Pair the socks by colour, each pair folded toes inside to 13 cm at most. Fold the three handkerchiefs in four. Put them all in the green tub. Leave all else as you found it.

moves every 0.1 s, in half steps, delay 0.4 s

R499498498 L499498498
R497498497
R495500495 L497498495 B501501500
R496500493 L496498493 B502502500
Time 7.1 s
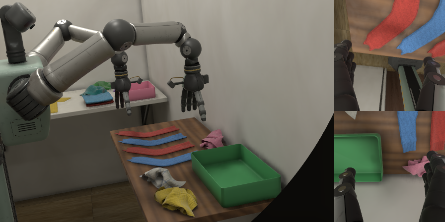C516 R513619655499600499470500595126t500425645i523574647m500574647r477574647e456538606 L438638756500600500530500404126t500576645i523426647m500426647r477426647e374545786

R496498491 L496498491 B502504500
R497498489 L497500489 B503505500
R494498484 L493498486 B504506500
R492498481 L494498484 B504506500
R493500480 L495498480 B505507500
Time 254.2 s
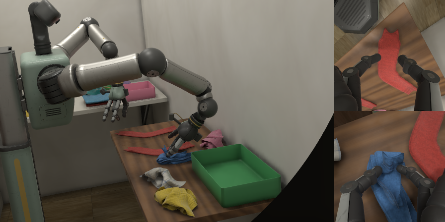C516 R486661671433574509510497599032t500475645i523603629m500524647r477599632e478565630 L431649767500600499548501588030t500525645i523397629m500477647r477400631e397548826

R510476501501494482500t500499500m500501500r500501499
R512474501501494482500t500497500m500502500
R512472501500492484500t500498500m500502500
R512470501500492484500
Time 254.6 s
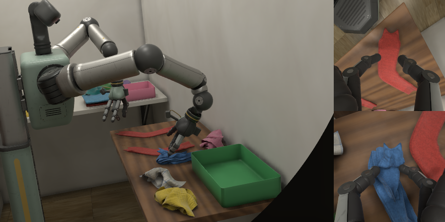C516 R488658670444582505503496600038t500471645i523603629m500527647r477602630e476560625 L431649767500600499548501588030t500525645i523397629m500477647r477400631e397548826

R512470501500494484500
R508480500499496489500
R502492499499498496500
hold
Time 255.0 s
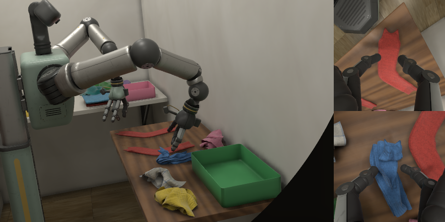C516 R491653671455589503497495600042t500469645i523603629m500529647r477602629e474555622 L431649767500600499548501588030t500525645i523397629m500477647r477400631e397548826

R498500499
hold
hold
hold
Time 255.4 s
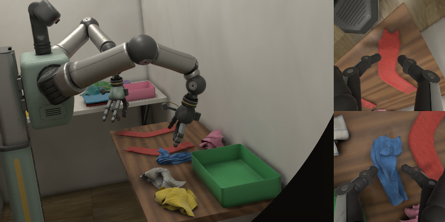C516 R493650671459591502495496600043t500469645i523603629m500530647r477602629e473553621 L431649767500600499548501588030t500525645i523397629m500477647r477400631e397548826

R483498502500502494500t500501500m500498500
R468498502499506489500t500505499i500498501m500493498r500497502e488492468
R462496503500506485500t500503500i500499500m500497500r500501500
R462498503498506485500m500498500r500501500
R462498504498506485500t500505499i500499501m500494499r500498502
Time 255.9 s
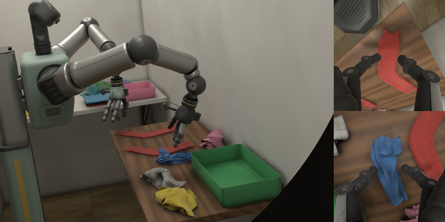C516 R491651671461592502496496600043t500469645i523603629m500530647r477602629e472553619 L431649767499600499548501588030t500525645i523397629m500477647r477400631e397548826

R462498504498508483500t500502500i500502499m500498500r500499500
R462498503498508483500t500504500m500496500
R462498503498508483500t500504501m500497501
R462498503498508483500
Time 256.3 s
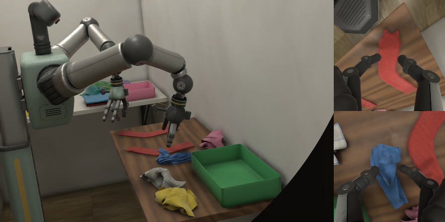C516 R484650672471596502500498600034t500473645i523601630m500525646r477602630e469551611 L431649767500600499548501588030t500525645i523397629m500477647r477400631e397548826

R462498503498506483500t500504500m500496500
R462502504498504485500t500505500m500495500
R460506502497504487500t500505500m500495500
R462512503499502487500t500501500m500499500e502494509
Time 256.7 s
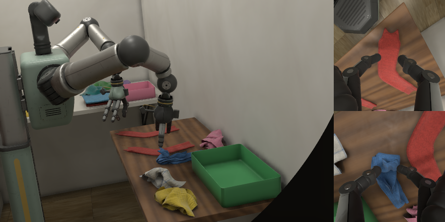C516 R476650672485599502506499600026t500477645i523603629m500521647r477598633e466551606 L431649767500600499548501588030t500525645i523397629m500477647r477400631e397548826

R467518502499500489500t500505499i500498501m500494498r500503497
R479526501500500492500t500502500i500499500m500499500r500505496
R492532500499500496500m500498500
R502532499t500504498i500499502m500494498r500503497
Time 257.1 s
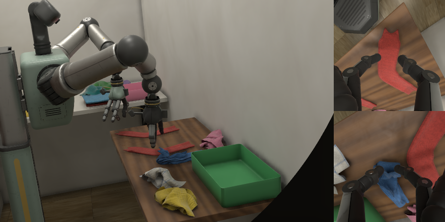C516 R469652673495600501509500600017t500481645i523603629m500516646r477598633e466550605 L431649767500600499548501588030t500525645i523397629m500477647r477400631e397548826

R509530498t500501500i500501500m500501500r500503497
R515518498m500502501r500503497
R521506497t500499501i500501499
R530500497
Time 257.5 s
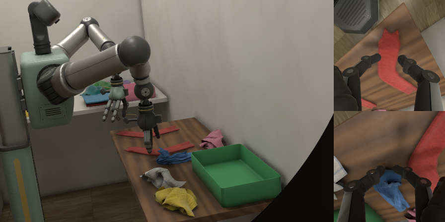C516 R467658673499600500509500600011t500484645i523602630m500512646r477600631e468553608 L431649767500600499548501588030t500525645i523397629m500477647r477400631e397548826

R538500497
R544500497i500503498
R546500498r500504496
R544500497501498498500i500502498e502496509
